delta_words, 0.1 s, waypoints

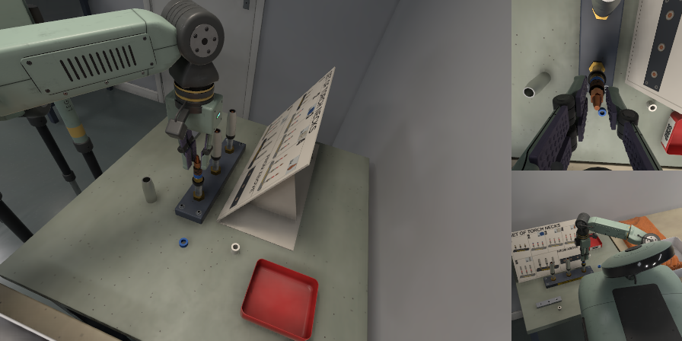R -72 373 382, 0 100 0, 97 0 -25, 21. Base. Camera 526, 10 71 70, 99 -14 0

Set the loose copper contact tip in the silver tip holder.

R right 1 ccw 1 close 21 B500500500
